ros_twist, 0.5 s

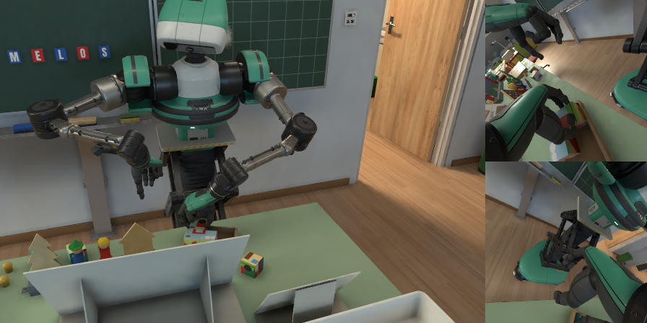R 338 -220 139, -1 2 -100, -93 36 2, 56, tips 15 11 124, 24 82 126, 7 82 125, -10 41 66, -22 39 60. L 444 -81 57, -3 -2 -100, 37 93 -3, 41, tips 15 -19 124, 24 -75 125, 6 -75 125, -10 -43 56, -22 -42 51. Camera 1440 -246 772, -85 26 -45, 28 96 1

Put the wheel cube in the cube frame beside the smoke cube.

right_twist: {linear: {x: 0.000, y: 0.000, z: 0.000}, angular: {x: 0.00, y: 0.00, z: 0.00}}
right_gripper: {position: 0.056}
right_thumb: {thumb_x: 0.000, thumb_y: 0.000, thumb_z: 0.000}
right_index: {index_x: 0.000, index_y: 0.000, index_z: 0.000}
right_middle: {middle_x: 0.000, middle_y: 0.000, middle_z: 0.000}
right_ring: {ring_x: 0.000, ring_y: 0.000, ring_z: 0.000}
right_little: {little_x: 0.000, little_y: 0.000, little_z: 0.000}
left_twist: {linear: {x: -0.005, y: -0.009, z: -0.016}, angular: {x: 0.00, y: 0.00, z: 0.00}}
left_gripper: {position: 0.026}
left_thumb: {thumb_x: 0.000, thumb_y: 0.000, thumb_z: 0.000}
left_index: {index_x: 0.000, index_y: 0.000, index_z: 0.000}
left_middle: {middle_x: 0.000, middle_y: 0.000, middle_z: 0.000}
left_ring: {ring_x: 0.000, ring_y: 0.000, ring_z: 0.000}
left_little: {little_x: 0.000, little_y: 0.000, little_z: 0.000}
